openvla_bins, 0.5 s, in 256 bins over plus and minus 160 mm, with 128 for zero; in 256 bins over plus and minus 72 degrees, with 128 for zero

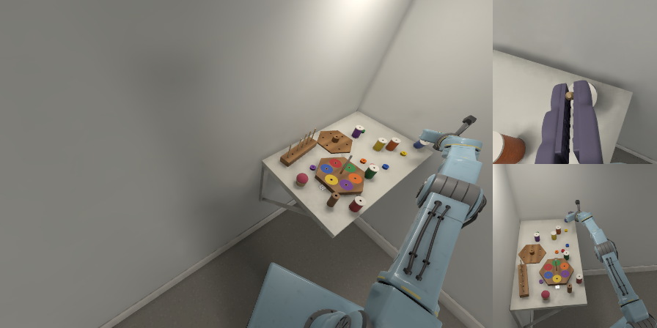R 815 -125 807, 41 -40 82, 90 33 -28, 4. Base. Camera 655, 0 -65 -76

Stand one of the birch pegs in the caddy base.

113 130 117 116 123 132 0 128 128 128
